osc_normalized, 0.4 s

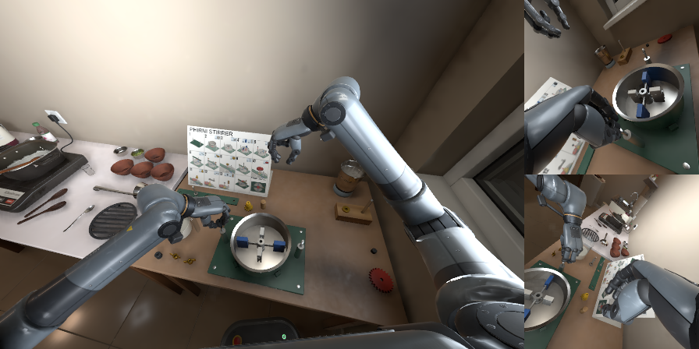R 528 -99 353, 0 0 -100, 43 90 0, 19, tips 17 29 124, 25 65 125, 6 65 125, -13 40 67. L 430 117 172, 2 -5 -100, -49 87 -6, 13, tips 17 -32 124, 25 -60 125, 6 -62 125, -13 -42 57. Base. Head -4 46. Camera 130 -6 702, 69 -5 -72, -7 -100 0

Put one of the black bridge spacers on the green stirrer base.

[0.000, 0.000, 0.000, 0.000, 0.000, 0.000, 0.60, 0.000, 0.000, 0.000, 0.000, 0.000, 0.000, 0.000, 0.000, 0.000, 0.000, 0.000, 0.000, 0.000, 0.001, -0.038, 0.000, 0.000, 0.000, 1.00, 0.000, 0.000, 0.000, 0.000, 0.000, 0.000, 0.000, 0.000, 0.000, 0.000, 0.000, 0.000, 0.000, 0.000, 0.000, 0.000, 0.000]
